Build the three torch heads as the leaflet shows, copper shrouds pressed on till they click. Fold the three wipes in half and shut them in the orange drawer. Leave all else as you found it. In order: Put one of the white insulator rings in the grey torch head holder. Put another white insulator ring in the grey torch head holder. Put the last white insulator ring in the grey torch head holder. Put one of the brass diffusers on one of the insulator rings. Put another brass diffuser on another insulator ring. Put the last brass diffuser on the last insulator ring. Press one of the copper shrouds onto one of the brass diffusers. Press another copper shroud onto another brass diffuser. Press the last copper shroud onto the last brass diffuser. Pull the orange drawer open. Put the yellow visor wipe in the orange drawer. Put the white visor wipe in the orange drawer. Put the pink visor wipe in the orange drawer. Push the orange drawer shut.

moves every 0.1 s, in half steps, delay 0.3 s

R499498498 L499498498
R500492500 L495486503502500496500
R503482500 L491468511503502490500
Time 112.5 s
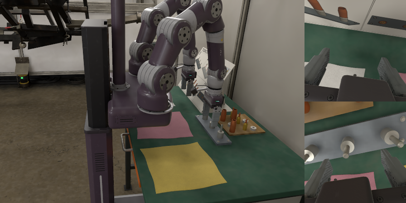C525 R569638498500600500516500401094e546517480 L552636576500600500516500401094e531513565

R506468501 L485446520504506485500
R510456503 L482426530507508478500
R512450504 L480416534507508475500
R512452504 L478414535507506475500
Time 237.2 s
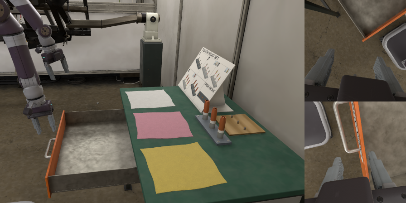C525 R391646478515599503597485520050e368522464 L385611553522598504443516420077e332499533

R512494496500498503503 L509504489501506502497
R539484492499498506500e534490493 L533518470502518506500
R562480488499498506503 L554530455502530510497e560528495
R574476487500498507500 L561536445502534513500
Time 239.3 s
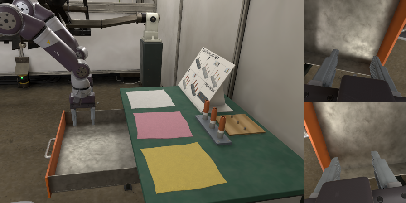C525 R433632471500600500597500525060e385529452 L420632521500600500403500475062e369526521

R496498501 L497496502
hold
R496498501
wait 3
B503498500
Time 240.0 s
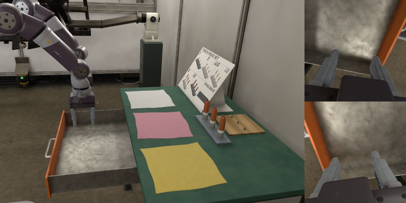C525 R433632471500600500597500525060e385528452 L420632521500600500403500475062e369526521

B508493500
B515486500
B522480500
B528475500
B534470499
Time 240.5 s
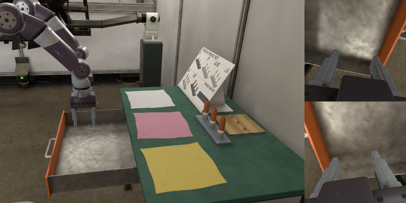C525 R435632471500600500597500525060e386528451 L422631520501600500403500475062e370526520

B539465499
B543462500
B547459500
B550456499
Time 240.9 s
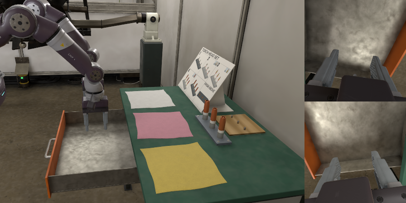C525 R450632462500600500597500524060e399529443 L437632511500600500403500475062e384526513

B552453499
B553452500
B554452500
B554452499
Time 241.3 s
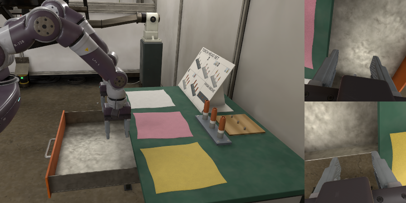C525 R473632448500600500597500524060e422529430 L460632497500600500403500475062e406526499

B553453499
B550455500
B548457500
B544461499
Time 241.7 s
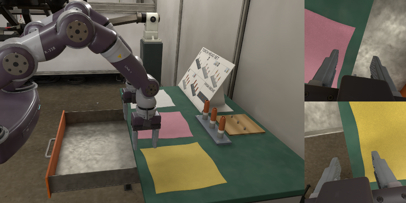C525 R499632432500600500597500524060e448528414 L486632481500600500403500475062e432526484

L497498500500500500500 B540465499
B535469500
L497498502 B530474500
B524479500
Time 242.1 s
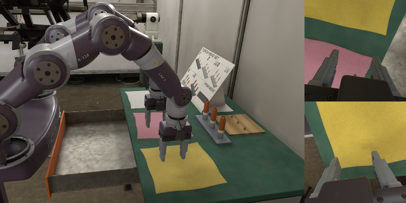C525 R522632418499600500597500524060e471528400 L509632467500600500403500476062e456526470

B517484500
B510490500
hold
hold
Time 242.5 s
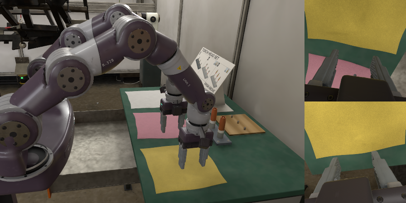C525 R536632410499600500597501524060e486528391 L523632459500600500403500476062e471526461

hold
hold
hold
hold
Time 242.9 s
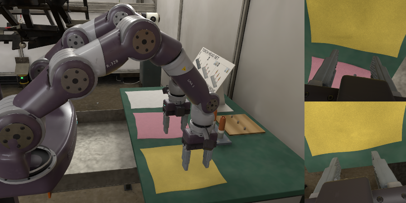C525 R537632409500600500597500524060e489528389 L524632458500600500403500476062e474526459

hold
hold
R497510502 L496512498
R495526503 L495526496
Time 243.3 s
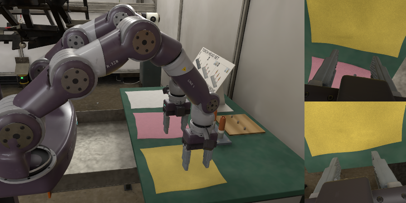C525 R537632409499600500597500524060e489528389 L525632458500600500403500476062e474526459

R495542503500498500500 L494542495
R496550505 L495550493
R495554503 L494558495
R495552503 L496554498
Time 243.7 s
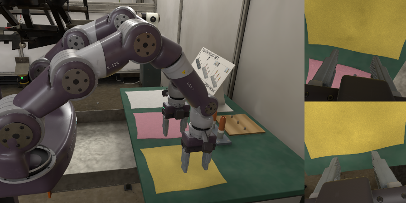C525 R537636409499600500597500524060e490530390 L524636458500600500403500476062e475527459

R496542501 L497544500
R497528500 L497530500
R499512498 L499514498
R499502498
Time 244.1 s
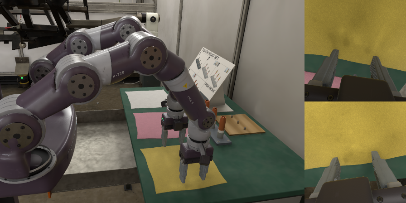C525 R536646410499600500597501525060e493537392 L524646457500600500403500475062e479535458

hold
R497498500499500498500
L497498500
hold
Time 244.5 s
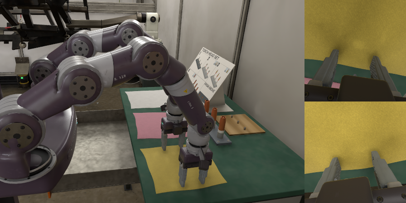C525 R536650410499600500597501525060e494540392 L523651457500600500403500476062e480538458

hold
R499500498 L498500501
R499502498 L498502501
R498504501 L499504498
R498504501 L499504498
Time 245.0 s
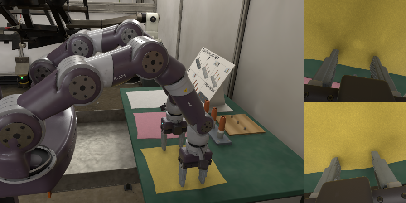C525 R536650410500600500597500525060e494540393 L523651457500600500403500476062e480538458

R497504500 L497504500
R497504500 L498504501
R497506500 L498504501
L499504498500500500497
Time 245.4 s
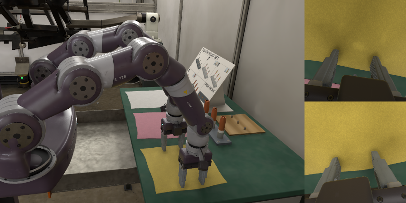C525 R536651410500600500597500525060e494541393 L523652457500600500403500476062e481538458

L499506498
R497504500501500502492 L500504500500500500493
hold
hold
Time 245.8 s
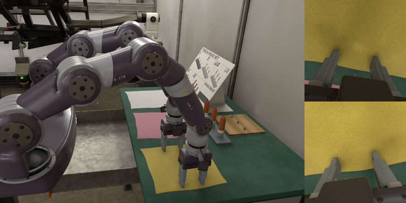C525 R536651410501600500597499525060e494541393 L523652457500600500403500475059e481539458

hold
R497506500500500500492 L497504500499500498493
hold
R496504498498500501493 L497504500500500500492
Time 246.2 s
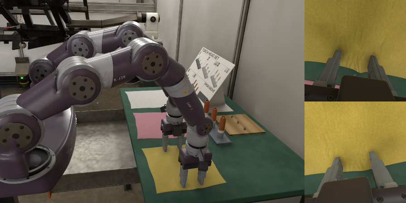C525 R537651410500600500597500525053e494541393 L523652457500600500403500475053e481539458

hold
R499504498501500502492 L500504500500500500493
hold
R497506500500500500493 L497504500500500500492
